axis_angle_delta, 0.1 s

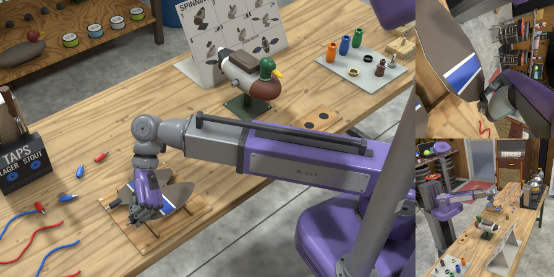R 340 537 79, 3 63 -77, -95 -22 -21, 0, tips 15 38 121, 17 63 122, 7 32 72, -8 28 67, -17 30 58. Base. Camera -360 667 1043, 64 -30 -71, -44 -90 -1

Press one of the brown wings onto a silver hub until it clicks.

position: 0.0 0.0 0.3; rotation: -0.28 0.96 0.08 0.1; thumb: 0.2 1.5 -0.6; index: 0.2 -1.6 -0.5; middle: 0.0 0.0 -0.2; ring: 0.0 0.0 -0.4; little: 0.0 0.1 0.0
